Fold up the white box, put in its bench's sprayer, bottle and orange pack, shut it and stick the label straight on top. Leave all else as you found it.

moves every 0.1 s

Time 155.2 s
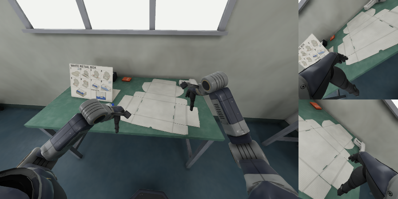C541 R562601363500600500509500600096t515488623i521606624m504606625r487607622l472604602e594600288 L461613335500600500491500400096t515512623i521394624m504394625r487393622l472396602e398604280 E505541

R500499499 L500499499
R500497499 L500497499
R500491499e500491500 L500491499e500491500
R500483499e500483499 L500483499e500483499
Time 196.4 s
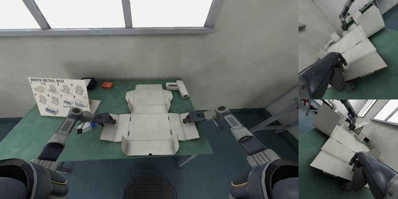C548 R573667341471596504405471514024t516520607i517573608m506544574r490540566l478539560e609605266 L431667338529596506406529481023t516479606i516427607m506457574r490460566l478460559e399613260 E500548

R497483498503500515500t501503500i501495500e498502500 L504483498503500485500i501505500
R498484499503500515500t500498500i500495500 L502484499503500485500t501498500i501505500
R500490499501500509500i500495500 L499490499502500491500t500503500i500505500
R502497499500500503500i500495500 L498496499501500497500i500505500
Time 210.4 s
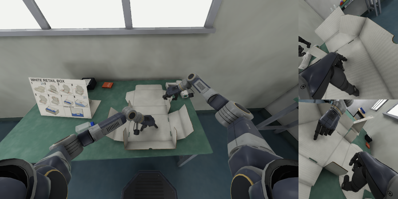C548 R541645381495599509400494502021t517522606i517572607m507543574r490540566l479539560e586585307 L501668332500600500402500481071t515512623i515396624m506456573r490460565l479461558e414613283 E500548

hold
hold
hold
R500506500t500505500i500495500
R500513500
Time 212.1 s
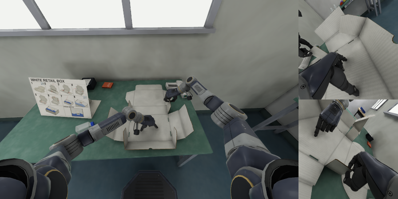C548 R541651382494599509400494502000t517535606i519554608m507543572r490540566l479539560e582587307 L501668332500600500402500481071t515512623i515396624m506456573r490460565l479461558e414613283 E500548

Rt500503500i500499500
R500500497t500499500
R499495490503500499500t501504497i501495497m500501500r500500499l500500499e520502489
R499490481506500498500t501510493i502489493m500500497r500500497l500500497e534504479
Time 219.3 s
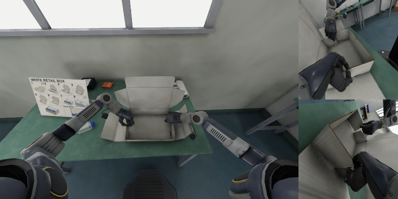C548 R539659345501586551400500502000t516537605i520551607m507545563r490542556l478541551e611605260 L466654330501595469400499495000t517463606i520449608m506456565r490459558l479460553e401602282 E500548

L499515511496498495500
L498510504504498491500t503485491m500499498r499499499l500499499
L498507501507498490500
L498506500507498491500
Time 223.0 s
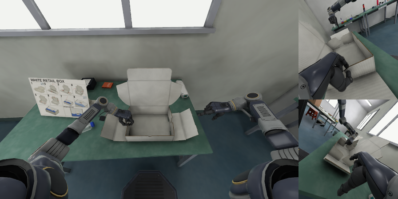C548 R591634336462593501407462503072t515487623i515605624m506543574r490540566l479539559e618590265 L466658333519595474402517491000t518463605i520449608m506455563r490457556l478458550e403608277 E500548

L498505498
R499500500500500500500
hold
hold
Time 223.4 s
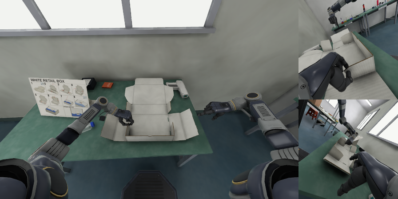C548 R591634336462593501407462503072t515487623i515605624m506543574r490540566l479539559e618590265 L466658333519595474402518491000t518463605i519449608m506455563r490457556l478458550e403608277 E500548

R499499499i502500500m499501508r500500503l500500501
Ri504500500m498510530r499499520l502496509
Ri505501500m498538546r497520547l500505534
Rm498559539r497549552l496535547
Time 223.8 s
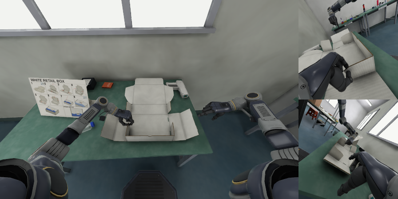C548 R591634336463593501407463503083t515488623i520606624m504565616r489547603l480538584e618590265 L466658333519595474402518491000t518463605i519449608m506455563r490457556l478458550e403608277 E500548

Rm500544520r498561532l490563532
Rm500524503r500546508l493554510
Rm500511500l498529495
Rr500509498l501512495
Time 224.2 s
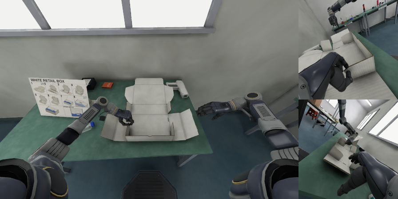C548 R591634336463593501407463503096t515487623i520606624m504604626r488604622l472599605e618590265 L466658333519595474402518491000t518463605i519449608m506455563r490457556l478458550e403608277 E500548

R491501499500500499500t500501500i501499501m500503500
R470507496500500496500e500506492
R454513494500500493500
R451518493500500494500m500501500l499502499
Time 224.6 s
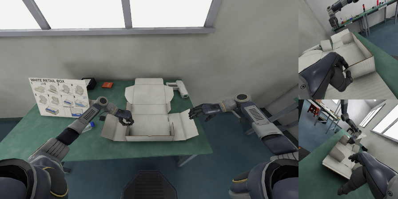C548 R578639334469595501405469502096t515489623i521605624m504605626r487606621l473603603e618593262 L466658333519595474402518491000t518463605i519449608m506455563r490457556l478458550e403608277 E500548

R458525494500500497500
R471535497500500501500e489518501
R480536499e489515503
R481522499500500498500
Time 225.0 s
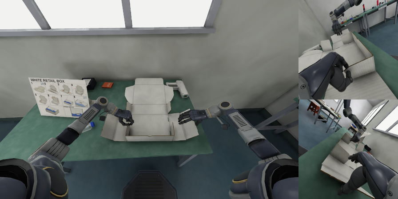C548 R565653333470595500405470503096t515488623i521605624m504606626r487606621l472604602e613601261 L466659333519595474402517491000t518463605i519449608m506455563r490457556l478458550e403608277 E500548

R480507499500500494500
R481501499500500495500
R482501499500500496500
R483502499500500496500t501502501
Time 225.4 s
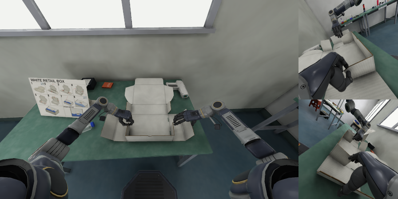C548 R558654333478597500403478503096t515486622i521605624m504606626r487606621l472604602e613602262 L466659333519595474402517491000t518463606i519449608m506455563r490457556l478458550e403609277 E500548

R485502499500500496500t501508503i500494501m500494500r500492500l500495503
R489501499500500497500i500488501m500488500r500487500l501491505
R492501499500499497500t500507502i500488500m500489500r500487500l501491504e502496505
R494501499500499496500t500499500m500494500r500495500l501494503
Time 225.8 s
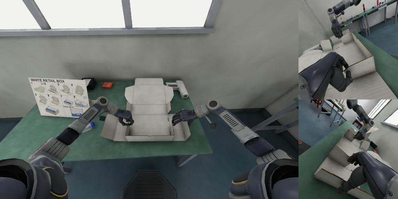C548 R555653333484599500401484502087t515491624i521592626m504594626r487593621l473595607e613600264 L466659333519595474402518491000t518463606i519449608m506455563r490457556l478458550e403608277 E500548

R495499499500500497500t500507502i500501501m500502500l500499501
R495498499500500497500t500520504i499497502m500501500
R495497499500500497500t501531504i499491502m500498500
R494497499500500496500t501526502
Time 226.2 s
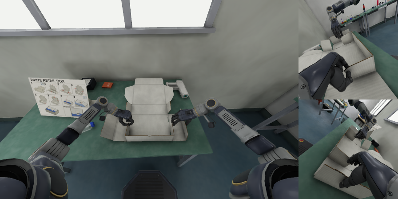C548 R553652333489599500401489503064t515509627i520586628m504590625r487593621l473593608e614598265 L466658333519595474402517491000t518463606i519449608m506455563r490457556l478458550e403608277 E500548

R494497499500500496500t501521500i500490499m500496500r500496500l500498501
R495497499499500496500t501515498i500493498m500496499r500495500l500497501
R495497499499500497500t501507498r500495500l500496501
R495497499500499497500t501503497i500497499m500494500r500491500l500491501
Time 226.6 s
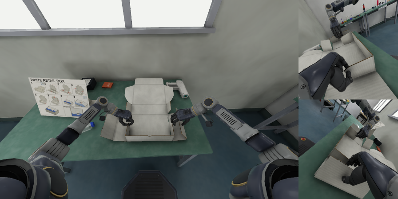C548 R551651333495600500400495503044t515522626i520577626m504585624r488588621l473589609e614596267 L466658333519595474402518491000t518463606i519449608m506455563r490457556l478458550e403608277 E500548

R496498499500500497500t500493498i501500500m500492501r500489500l499491501
R498499500500500498500t500484498i501509500m500501501r500499500l500501500
Rt500480498i500512500m500507500r500507500 Lt502486493i504516488
Rt501483498m500508500
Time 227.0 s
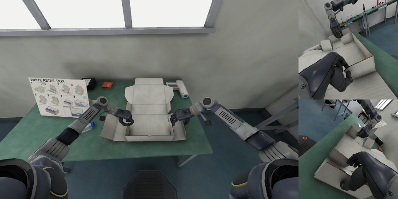C548 R551650333498600500400498502066t515503623i521583626m504585625r487587621l473588609e615595269 L466658333519595474402517491000t518463606i519449608m506455563r490457556l478458550e403608277 E500548

Rt500490499i500507500
Ri500507499m500503500l500501500
R499499499500500500500t501501500i500507499 L499500499
Rt501504501i500507499m500503500l500501500
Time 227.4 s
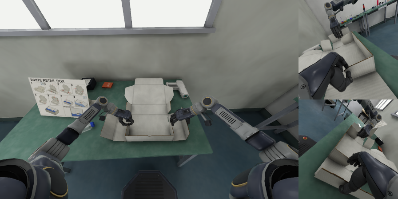C548 R551650333498600500400498502078t515497623i521590625m504588625r487589621l472589609e615595269 L466658333519595474402517491000t518463606i519449608m506455563r490457556l478458550e403608277 E500548

Rt501506501i500503500m500501500l500502499
Rt500507501i500499500
Rt500507500i500497500m500499500
R499500499500500501500t500506500
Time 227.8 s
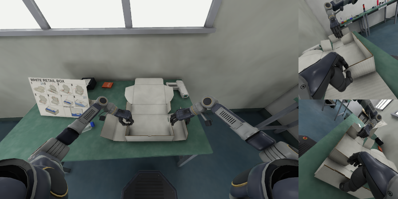C548 R551650333498600500400498502071t515503624i521589625m504589625r487589621l473588610e615595269 L466658333519595474402517491000t518463606i519449608m506455563r490457556l478458550e403608277 E500548

R499496499501500507500t500505500
R500492499501501514500
R501490498501501516500t500504500
R502490499500500516500
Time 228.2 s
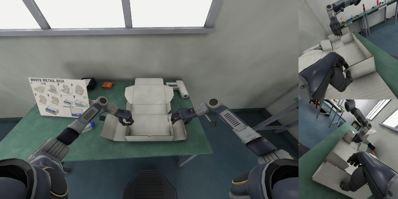C548 R551647332479598501402478503068t514505624i521588625m504589625r487589621l473588610e614599264 L466658333519595474402517491000t518463606i519449608m506455563r490457556l478458550e403608277 E500548

R502491499500499516500t501503501l499503499
R502491499500500514500t501500501i500503500m500502500r500503500l499505498
R499493499500500509500t501490501i500511500m500511500r500510500l499512495e498504498
R495496499t501483499i500514500m500517500r500514500l500512495
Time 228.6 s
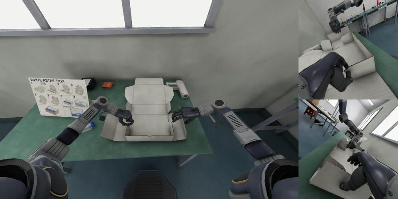C548 R551643333462592501408462502082t515499625i521596625m504595626r487596622l473593608e612603261 L466658333519595474402517491000t518463606i519449608m506455563r490457556l478458550e403608277 E500548

R493497499t502485498
R493497499t502490498i500505500r500507500l500506497
R494497499i500503499r500504500l499507497
R494496499500500501500
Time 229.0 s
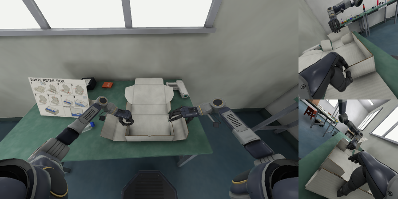C548 R548642332462593501408462502096t515485622i521603625m504606625r487606622l473601604e612603262 L466658333519595474402517491000t518463606i519449608m506455563r490457556l478458550e403608277 E500548

R494496499t502502500
R494497499t501504501
R494497499t501505501
R494497499t502505502
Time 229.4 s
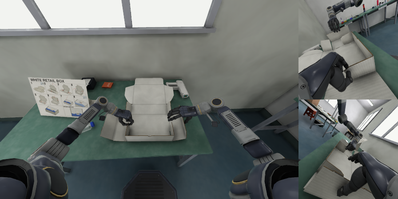C548 R546640332461592501408461502096t515487622i521603625m504606625r487606622l472604603e611603262 L466658333519595474402517491000t518463606i519449608m506455563r490457556l478458550e403608277 E500548

R494497499500501501500t502505501
R494497499t502505501
R494497499500500501500t503505501
R493496499t504503501
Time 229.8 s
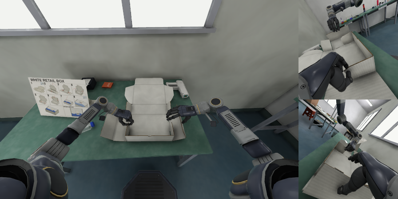C548 R543639333461592501408461502096t516490623i521603625m504606625r487606622l472604603e611604262 L466658333519595474402517491000t518463606i519449608m506455563r490457556l478458550e403608277 E500548

R493496498t502502500
R493497498t501503501i500502499
R488496499t501502500i500503499m500501500r500501500l500501500e500497505
R482494500500500499500t501502501
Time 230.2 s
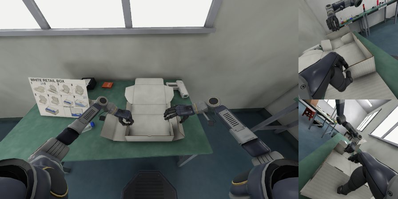C548 R539637332461592501408461502096t517491623i521603625m504606625r487607621l472604602e611603263 L466658333519595474402517491000t518463606i519449608m506455563r490457556l478458550e403608277 E500548

R479494500500500498500
R479495500t500502500
R479497500t499502500
R479499500
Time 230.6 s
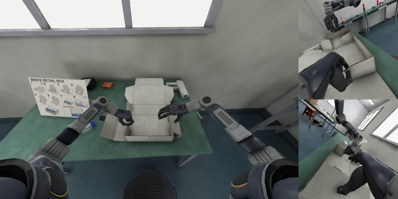C548 R530635333463593501407463502096t518491623i521604625m504606625r487607621l472603603e610603268 L466658333519595474402517491000t518463606i519449608m506455563r490457556l478458550e403608277 E500548

R479501499t498502501e495501509
R482502499
R500497499501500502500t498502500
R518492499501500503500t497502500
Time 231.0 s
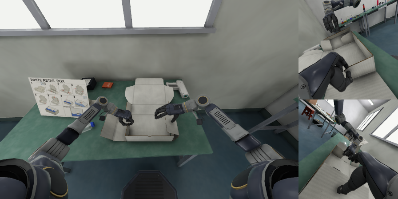C548 R527634333461592501408461502096t517492623i521605625m504606625r487607621l472603603e609603269 L466658333519595474402517491000t518463606i519449608m506455563r490457556l478458550e403608277 E500548

R528491500500500503500
R530492500500500502500e508495491
R531494500e508494492
R530495500e507494493
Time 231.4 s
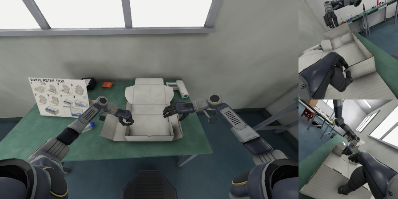C548 R540631333459591501409459502096t515492623i521605625m504606625r487607621l472603603e612602265 L466658333519595474402517491000t518463606i519449608m506455563r490457556l478458550e403608277 E500548

R528491500t500499501e507492495
R526488502500500499500t500497501e507490498 Lt501487494i504516487
R518490511502500495500t501496500e506486509
R508493522504501490500e504482521
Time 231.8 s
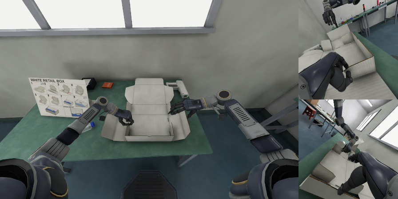C548 R549627337464593504407464502096t515489623i521605625m504606625r487607621l472603603e614598264 L466658333519595474402517491000t518463606i519449608m506455563r490457556l478458550e403608277 E500548

R498498531506502486500e500480530
R491502536507502485500t500499500e496480534
R489503538507502485500e492479537
R488505538506501485500e488480537
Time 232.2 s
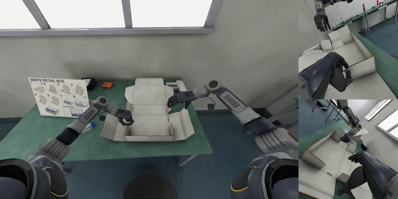C548 R547628353486598513401486502096t515487623i521605625m504606625r487607621l472603603e613588278 L466658333519595474402517491000t518463606i519449608m506455563r490457556l478458550e403608277 E500548

R487509540505501488500e481485538
R486512541504501493500e476491536
R488512535502501497500
R491510527
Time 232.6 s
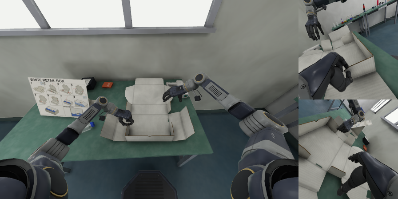C548 R542633370496598517400495503096t515488623i521605625m504606625r487607621l472603603e604583294 L466658333519595474402517491000t518463606i519449608m506455563r490457556l478458550e403608276 E500548

R494507517501500500500
R496504508
R499501503
R500500500
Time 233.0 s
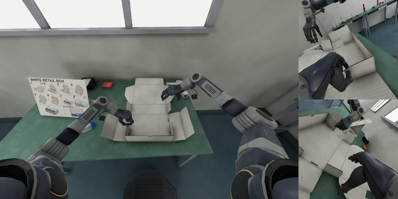C548 R541635374495598518400495503096t515488623i521605625m504606625r487607621l472603603e599584298 L466658333519595474402517491000t518463606i519449608m506455563r490457556l478458550e403608276 E500548

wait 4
R499498498
hold
hold
hold
Rm500499500
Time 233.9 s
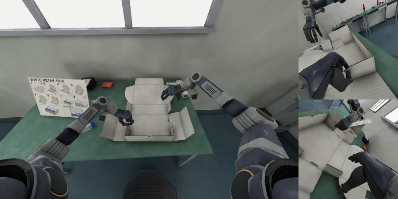C548 R540635374495598518400495503096t515488623i521605625m504606625r487607621l472603603e599584297 L466658333519595474402517491000t518463606i519449608m506455563r490457556l478458550e403608276 E500548

Ri498501499m500483499r500492501l499500500
Ri496501499m501456487r500462497l501480506
Ri495502499m502444463r502437471l505450498
Rm502460455r503447450l507439470
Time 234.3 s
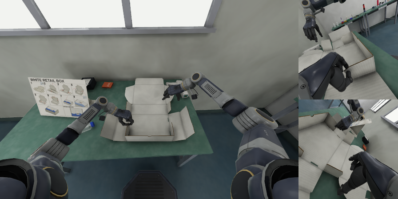C548 R540635374495598518400495503075t515488623i516603625m505552600r488552605l475564607e599584298 L466658333519595474402517491000t518463606i519449608m506455563r490457556l478458550e403608276 E500548

Rm502482469r502474454l505461452
Rr501495476l502487464
Rm500498493r500500494
Rm500500495r500500498
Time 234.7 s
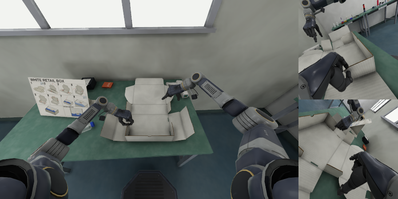C548 R540635374495598518400495503072t515488623i516606624m506543576r490540570l479538563e599584297 L466658333519595474402517491000t518463606i519449608m506455563r490457556l478458550e403608276 E500548

R500503498t500508502i500492502r500501496l500501496 L499501498503498500500
R500510498t500512502i499488502 L498501498509495501500
R500515498t500512501i500488501 L498501498514493502500
R499516499t500510498i500489494 L497502498515492502500
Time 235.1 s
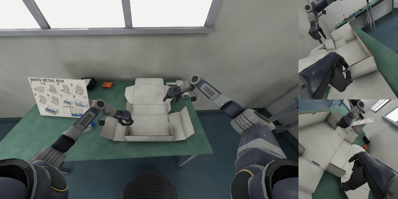C548 R540640374495598518400495503053t515500625i515592625m506544575r490540566l478539560e599586297 L465658334518598489402517486000t517463606i519449608m506455563r490457556l478458550e402611269 E500548

R499515499t500509493i500489489 L497502498515492501500
R499514499t500511487i501488483e496503501 L497503499515492501500e502512468
R500512499t501511484i501489487 L498504499515492502500
R500508499500501500500t501511488i501490493 L497505499515492502500
